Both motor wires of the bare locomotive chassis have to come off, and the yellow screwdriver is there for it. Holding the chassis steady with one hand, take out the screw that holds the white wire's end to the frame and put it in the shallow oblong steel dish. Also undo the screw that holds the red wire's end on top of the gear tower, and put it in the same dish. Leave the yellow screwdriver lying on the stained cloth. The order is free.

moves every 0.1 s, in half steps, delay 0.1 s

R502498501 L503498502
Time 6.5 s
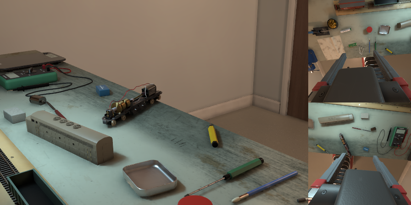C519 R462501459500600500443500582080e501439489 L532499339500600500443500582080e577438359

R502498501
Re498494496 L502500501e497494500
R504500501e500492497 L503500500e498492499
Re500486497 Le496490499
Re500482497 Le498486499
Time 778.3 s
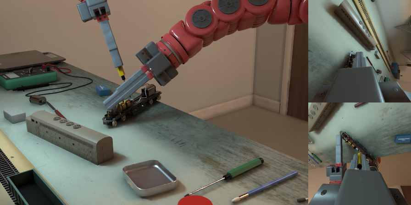C519 R481551449529595485491518598010e508474468 L475565425422557473439422512000e578519444

R506498499e493458469
Re491460475
hold
R503496500
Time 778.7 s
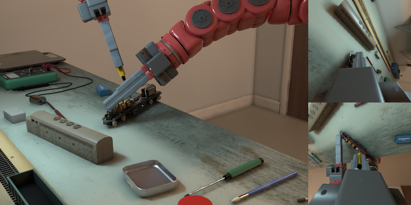C519 R481551449529595485491518598010e508469464 L475565425422557473439422512000e578519444

hold
hold
hold
R503498500508524496500
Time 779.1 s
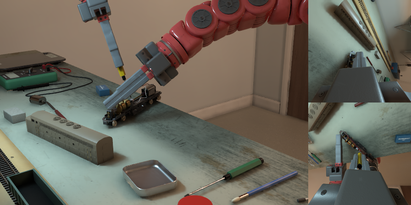C519 R481551449529595486490518598010e507467463 L475565425422557473439422512000e578519444

R503498500515548494500
R503496500520566490500
R503496500520570490500
R504502498516552492500
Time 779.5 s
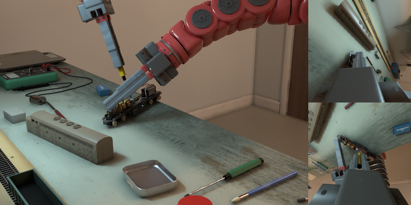C519 R481551449529595486516510598010e507465463 L475565425422557473439422512000e578519444

R507508498
hold
hold
hold
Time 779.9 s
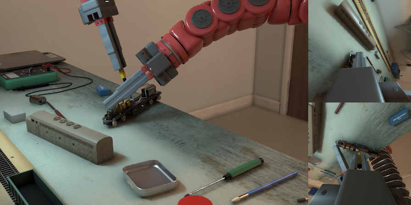C519 R482552448529595486533504594010e506464462 L475565425422557473439422512000e578519444

hold
R504502498
R504504498
hold
hold
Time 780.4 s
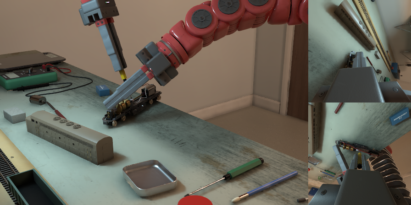C519 R482552448529595486533504594010e506464462 L475565425422557473439422512000e578519444

hold
hold
R503498500505520497500
R506498499511538496500
R503496500511536496500
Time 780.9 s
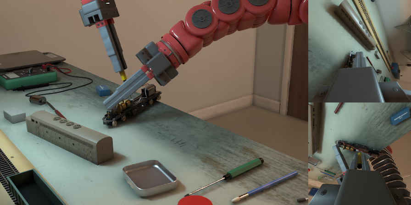C519 R482553448529595486535503594010e506464462 L475565425422557473439422512000e578519444

R503496500507522498500
hold
hold
hold
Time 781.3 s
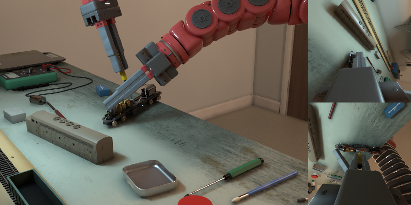C519 R482553448528595486549498587010e506463462 L475565425422557473439422512000e578519444

hold
hold
R506498499
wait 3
R504498501
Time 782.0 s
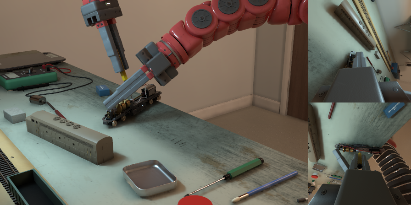C519 R482553448528595486549498587010e506463461 L475565425422557473439422512000e578519444

R504500501
hold
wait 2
R503498500
hold
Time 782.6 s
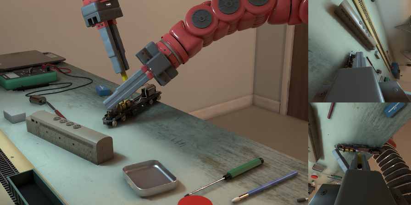C519 R483553448528595486549498587010e506463461 L475565425422557473439422512000e578519444

R503500500
hold
hold
R503500500496488502500
R503500500492476504500
